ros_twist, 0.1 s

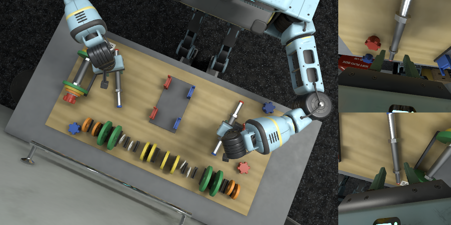R 494 -295 128, 1 0 -100, 56 -83 1, 47. L 504 237 109, -41 4 -91, -10 -99 0, 48. Base. Camera 664 36 1160, -10 -5 -99, -40 92 -1

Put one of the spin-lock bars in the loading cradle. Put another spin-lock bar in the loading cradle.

right_twist: {linear: {x: 0.010, y: -0.023, z: -0.062}, angular: {x: 0.01, y: 0.02, z: -0.21}}
right_gripper: {position: 0.047}
left_twist: {linear: {x: 0.000, y: 0.000, z: 0.000}, angular: {x: 0.00, y: 0.00, z: 0.00}}
left_gripper: {position: 0.048}
cmd_vel: {linear: {x: 0.000, y: 0.000}, angular: {z: 0.00}}
